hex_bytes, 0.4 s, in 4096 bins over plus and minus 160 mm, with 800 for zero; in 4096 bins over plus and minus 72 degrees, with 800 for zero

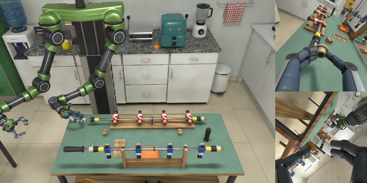R -788 1079 978, 98 19 -10, 21 -72 66, 43, tips 0 -31 130, 12 29 131, -12 29 131. L -430 1090 1063, 89 45 -10, 4 -28 -96, 18, tips 0 19 145, 12 -17 146, -12 -17 146. Base. Camera 2022, -2 62 78, 100 3 0

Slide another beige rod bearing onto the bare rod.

800800800800800800A8A8008008008008008008008008007B57668687D487C82CF968008268168007E280E8007EE80D800800800
